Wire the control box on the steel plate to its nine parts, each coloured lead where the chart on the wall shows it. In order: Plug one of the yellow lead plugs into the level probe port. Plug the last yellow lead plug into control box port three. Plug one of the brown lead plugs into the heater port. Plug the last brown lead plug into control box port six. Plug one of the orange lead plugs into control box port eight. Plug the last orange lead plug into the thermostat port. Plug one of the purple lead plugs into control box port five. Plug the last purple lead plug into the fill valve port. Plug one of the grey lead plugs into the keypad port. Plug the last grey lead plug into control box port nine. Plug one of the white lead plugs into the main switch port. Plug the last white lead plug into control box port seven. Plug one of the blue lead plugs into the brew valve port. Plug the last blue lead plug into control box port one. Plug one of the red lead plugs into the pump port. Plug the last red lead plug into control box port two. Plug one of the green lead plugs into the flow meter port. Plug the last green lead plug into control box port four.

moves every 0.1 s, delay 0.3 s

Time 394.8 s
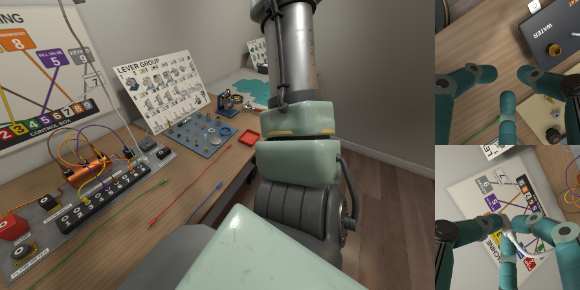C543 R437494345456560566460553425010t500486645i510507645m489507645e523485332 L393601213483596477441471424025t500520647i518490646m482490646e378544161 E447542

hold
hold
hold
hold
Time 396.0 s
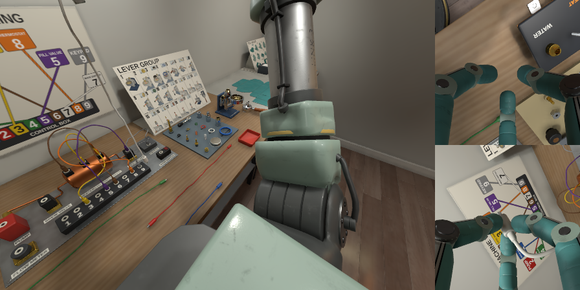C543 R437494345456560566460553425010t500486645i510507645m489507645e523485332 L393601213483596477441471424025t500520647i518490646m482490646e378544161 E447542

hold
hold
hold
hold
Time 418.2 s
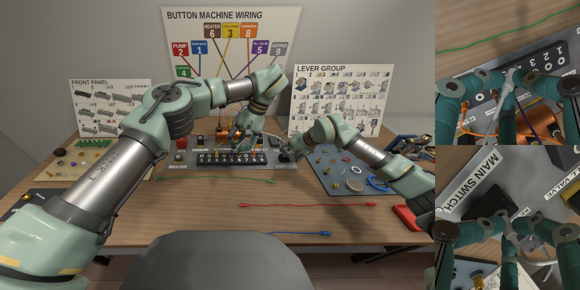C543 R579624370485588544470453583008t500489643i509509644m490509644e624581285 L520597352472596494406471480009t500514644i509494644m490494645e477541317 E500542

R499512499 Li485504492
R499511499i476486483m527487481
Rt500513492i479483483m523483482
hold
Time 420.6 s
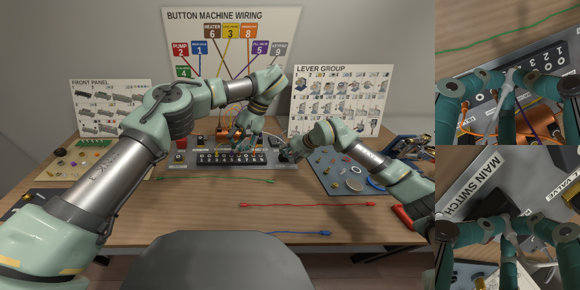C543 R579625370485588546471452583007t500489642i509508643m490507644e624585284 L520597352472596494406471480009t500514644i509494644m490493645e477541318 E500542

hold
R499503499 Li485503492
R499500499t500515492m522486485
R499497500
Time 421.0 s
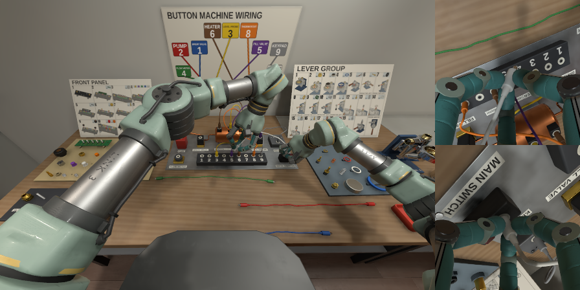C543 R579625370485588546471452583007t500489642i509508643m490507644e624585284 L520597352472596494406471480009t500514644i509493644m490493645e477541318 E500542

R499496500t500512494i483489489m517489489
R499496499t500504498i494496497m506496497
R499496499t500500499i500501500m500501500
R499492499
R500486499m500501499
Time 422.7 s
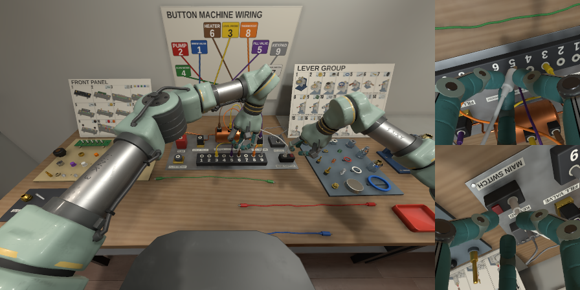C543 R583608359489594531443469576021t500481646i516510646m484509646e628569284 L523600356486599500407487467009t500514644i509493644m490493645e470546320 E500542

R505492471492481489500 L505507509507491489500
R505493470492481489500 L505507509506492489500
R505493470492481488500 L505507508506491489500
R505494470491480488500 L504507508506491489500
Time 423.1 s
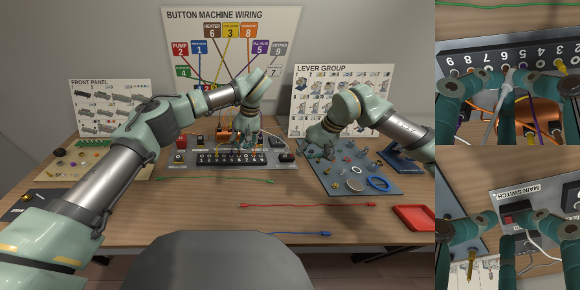C543 R585605350496598520424484563023t500480646i517510646m483509647e629563284 L525603359498600507410501457009t500514644i509493644m490493645e465552321 E500542

R505494470491480488500 L504507507507491489500
R505494469491480488500 L504508507507491489500e489528499
R505494469491481488500 L506511509507492489500
R505494470492481488500 L508517511506493490500
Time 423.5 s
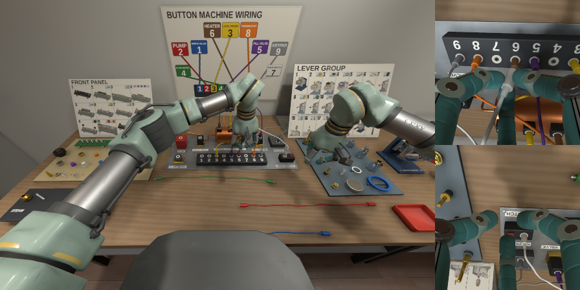C543 R587603339507599510410502543023t500480646i517510646m483509647e631556282 L528606363510598515416516448009t500514644i509493644m490493645e459560322 E500542

R505494470491481489500 L511524513506493491500
R505494471492481489500 L512530513505493492500
R504495474493484491500 L511529510504494493500
R503496480495488492500 L508523507503496494500
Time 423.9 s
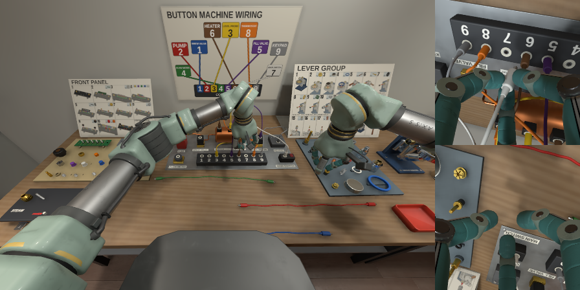C543 R589602330517598504404516524023t500480646i517510646m483509647e631552281 L530609366519596522423528443009t500514644i509493644m490493645e457567322 E500542

R501497487496493495500 L504513504
L502505501502499498500
hold
Lt500497499
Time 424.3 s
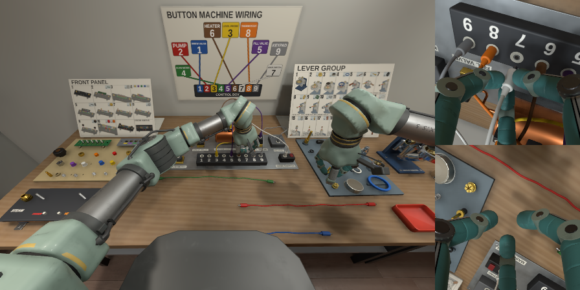C543 R592601321528596501404528503023t500480646i517510646m483509647e632548280 L534619371525593528430538439009t500514644i509493644m490493645e459578319 E500542

hold
Li484503491
Lt500496498
hold
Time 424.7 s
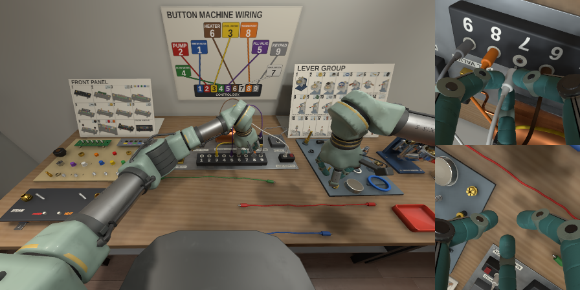C543 R592601321529596500404529500023t500480646i517510646m483509647e632547280 L535620371526592529431539439009t500515644i509493644m490493645e459578319 E500542

R498498499 L498498499
hold
hold
L498498498
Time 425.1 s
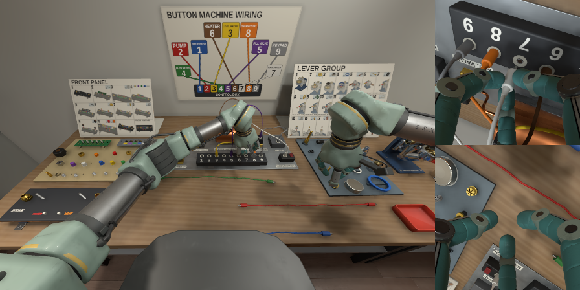C543 R592601321529596499404529501023t500480646i517510646m483509647e631547280 L535620371526592529431539439009t500515644i509493644m490493645e459578319 E500542

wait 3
L499501499
L498504500
L498506500
L498506499
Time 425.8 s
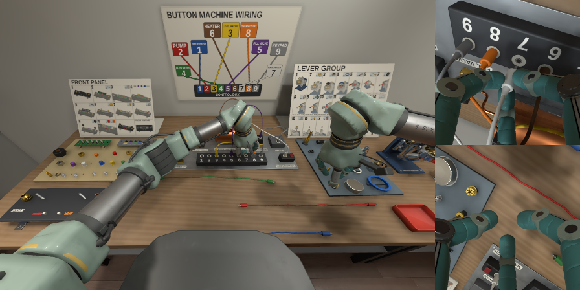C543 R591601321529596499404529501023t500480646i517510646m483509647e631547281 L534620371526592529431539439009t500515644i509493644m490493645e458578319 E500542

L499507499t500492496i488508493m513509492
L499507499
L499508499
L499508499
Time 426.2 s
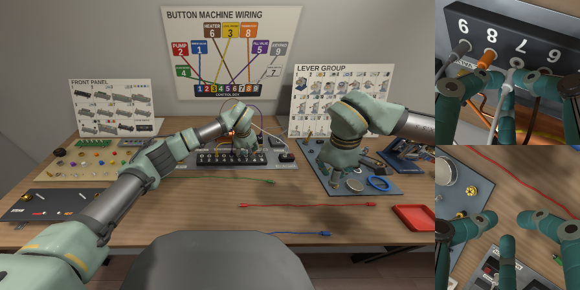C543 R591601321529596499404529501023t500480646i517510646m483509647e631547281 L534622371526592529431539439009t500515644i509493644m490493645e458580319 E500542

L499508499
L499508499
L499507499499500500500
R499499500
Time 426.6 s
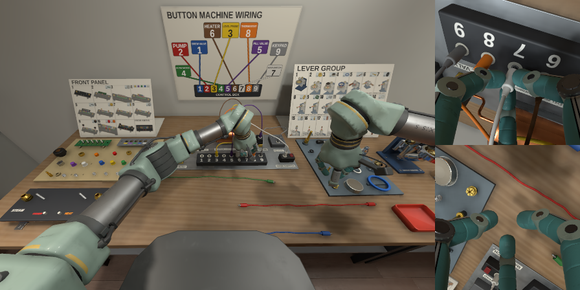C543 R591600321529596500404529501023t500480646i517510646m483509647e631547281 L534624372526592530431539439008t500514644i509495644m490494645e459581319 E500542

hold
hold
L498506499500500500500t500487494i481512487m521512486
L498506498500500499500t500484492i477514483m525514482
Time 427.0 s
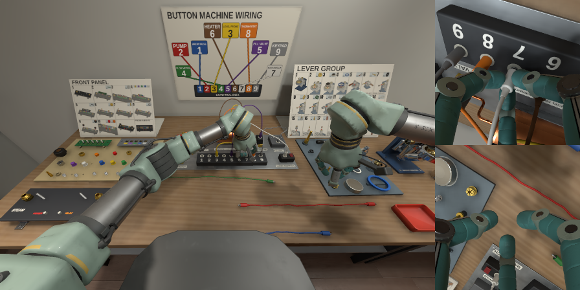C543 R592601321529596500404529501023t500480646i517510646m483509647e631547281 L534625372526592530431539439008t500514644i509494644m490494645e459582319 E500542

L498508498t500484491i477514482m525515481
L499510499
L499512499
L499513499
hold
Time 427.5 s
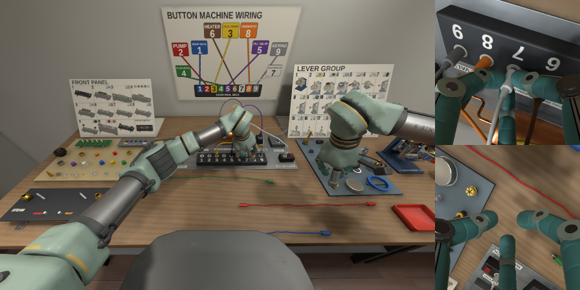C543 R592601321529596500404529501023t500480646i517510646m483509647e631547281 L534625372527591530431540440007t500513643i509494644m490494645e458582319 E500542

hold
hold
L499504500
L499500500
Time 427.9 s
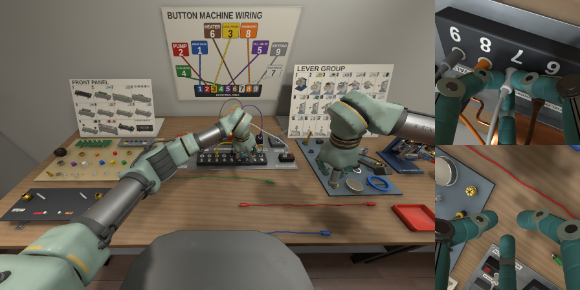C543 R592601321529596500404529501023t500480646i517510646m483509647e632547282 L534626372528591530431541440007t500512643i509494644m490494644e458583319 E500542

L499497500
L499496499i477514483m524515482
L499496499t500489495i484510489m518510488
Lt500499500i497502498m504502497
Lt500506503i507496502m494496502
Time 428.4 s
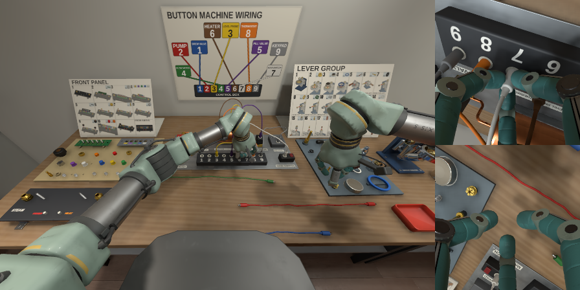C543 R592601321529596499404529501023t500480646i517510646m483509647e631547281 L534626372527592529431540439007t500513643i509495644m490494644e458583318 E500542

Lt500506502i508495502m492495502
Lt500506502i509495502m492495502
L499497499t500503501i504497501m496498501
L499494499t500501500
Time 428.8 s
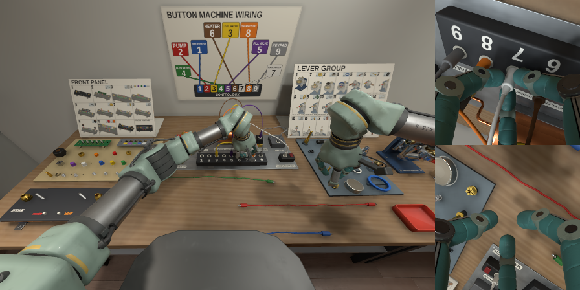C543 R591601321529596500404529501023t500480646i517510646m483509647e631547281 L534625371527592529431540439017t500518646i514492645m486492646e458582318 E500542

R499499498 L498487498
R497499494 L497476497t500499500i500499501
R495500490500501500500 L494467495500500501500
R494500487 L488464489498505505500
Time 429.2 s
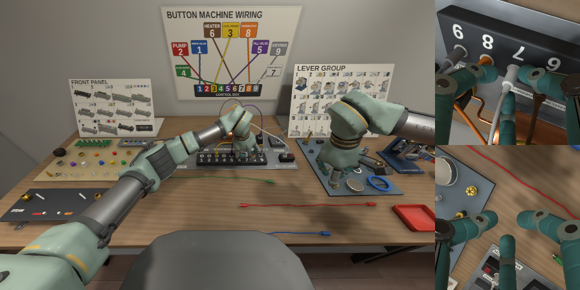C543 R591601321529596499404529501023t500480646i517510646m483509647e631547281 L534624371527592529431540439025t500521647i517490646m482490647e458582318 E500542

R494500486e500499499 L481467482496511510500
R494500485501501500500e500496498 L475472477494516514500
R493500485501502500500e501496498 L472476472493518516500
R493500485 L467480464493517516500
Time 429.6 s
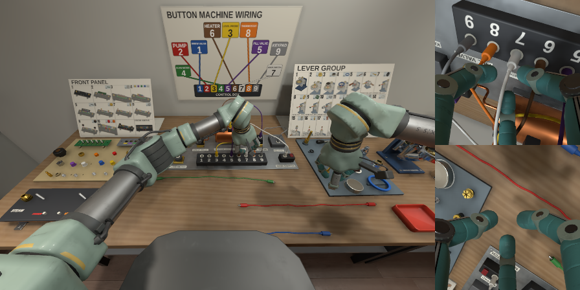C543 R590601318529596499404529501023t500480646i517510646m483509647e632548280 L532615369525593528429538441025t500520647i518489647m482490647e456576320 E500542

R493500486500502500500 L463484455493516516500
R494501485 L458489447493515515500
R494500485 L456493443493515514500
R494500485500501500500 L456495441493514513500
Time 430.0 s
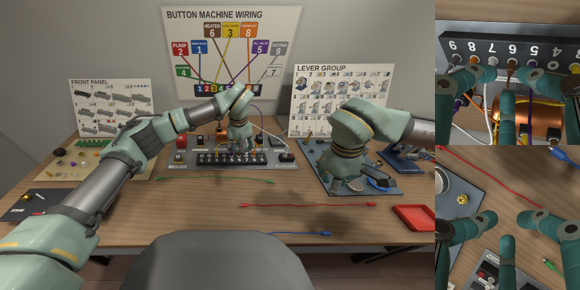C543 R588601314529596500404529503023t500480646i517510646m483509647e632546279 L523608360514597518414521454025t500520647i518489647m482490647e452565323 E500542

R493500485500502500500 L456496440493514513500
R493501485 L456496440494514514500
R493501486 L456496440494514514500
R494501486500501500500 L456496440494514514500
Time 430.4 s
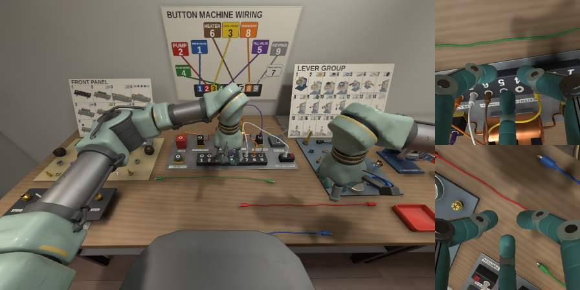C543 R587602309529596499405529505023t500480646i517510646m483509647e633547279 L507605340499600509405502470025t500520647i518489647m482490647e439557323 E500542

R494500486 L456496440493514513500
R494500485500502500500 L456497440493514513500
R494500486 L457497442494513513500
R494500488 L464497450495511511500
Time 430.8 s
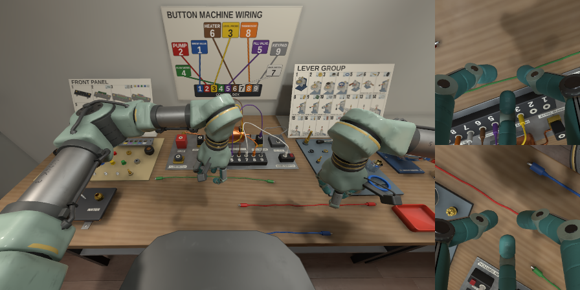C543 R585603305529596499405529506023t500480646i517510646m483509647e632548279 L494604323487599505402488484025t500520647i518489647m482490647e433553323 E500542

R495500490499501500500 L472497462496509509500
L483498477
hold
L497499495
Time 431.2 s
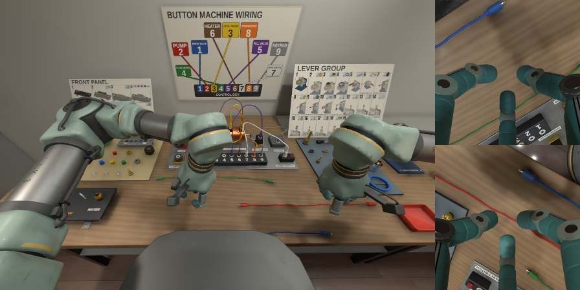C543 R584603301529596498405529507023t500480646i517510646m483509647e633549280 L481603305474597502403474499025t500520647i518489647m482490647e429550322 E500542

hold
hold
hold
hold
hold
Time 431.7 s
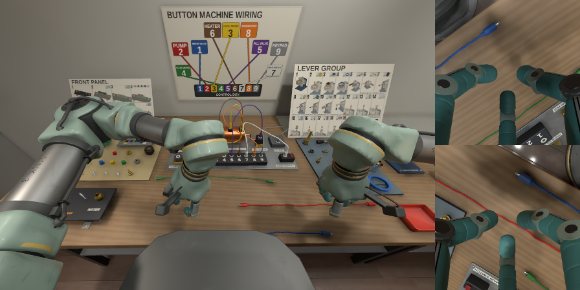C543 R583603300529596497405529507023t500480646i517510646m483509647e632549280 L478603301471596501404471503025t500520647i518489647m482490647e429550322 E500542

L500500499
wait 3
B499500500
B492500502
B482500505
R499498496501500500500 L499498497500500500500 B477500506
B483500505
